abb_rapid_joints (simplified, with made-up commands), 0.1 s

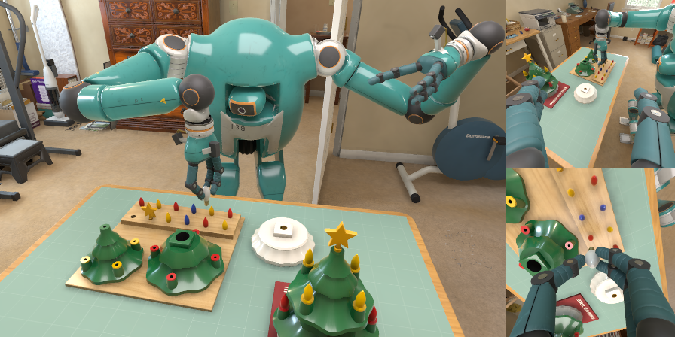R joints 89 57 -53 114 84 -100 -70, 460 -137 133, 0 1 -100, -81 59 1, 13, tips 0 -15 146, 12 15 147, -12 14 147. L joints 43 63 34 107 -56 95 -127, 428 290 364, 19 -89 -41, -98 -19 -4, 126, tips 0 75 145, 12 -74 147, -12 -74 147. Torso joints 386. Base. Camera 1129 -82 553, -87 8 -48, 8 100 1
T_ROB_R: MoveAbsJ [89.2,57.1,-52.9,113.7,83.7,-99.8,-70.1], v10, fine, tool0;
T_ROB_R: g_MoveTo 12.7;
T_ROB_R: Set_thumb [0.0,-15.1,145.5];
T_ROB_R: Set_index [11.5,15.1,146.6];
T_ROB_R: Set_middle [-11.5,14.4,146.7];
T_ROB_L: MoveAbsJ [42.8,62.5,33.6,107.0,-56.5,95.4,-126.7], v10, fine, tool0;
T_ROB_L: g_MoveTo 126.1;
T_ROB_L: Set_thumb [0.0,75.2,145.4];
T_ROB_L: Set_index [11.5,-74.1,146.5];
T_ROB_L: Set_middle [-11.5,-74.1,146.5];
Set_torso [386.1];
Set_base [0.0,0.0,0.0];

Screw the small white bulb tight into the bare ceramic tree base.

T_ROB_R: MoveAbsJ [93.4,48.9,-55.3,107.1,82.2,-100.8,-70.7], v400, fine, tool0;
T_ROB_R: g_MoveTo 0.0;
T_ROB_R: Set_thumb [0.0,-6.4,142.2];
T_ROB_R: Set_index [11.5,7.4,143.9];
T_ROB_R: Set_middle [-11.5,8.4,144.1];
T_ROB_L: MoveAbsJ [42.9,62.6,33.7,107.0,-56.4,95.4,-126.6], v10, fine, tool0;
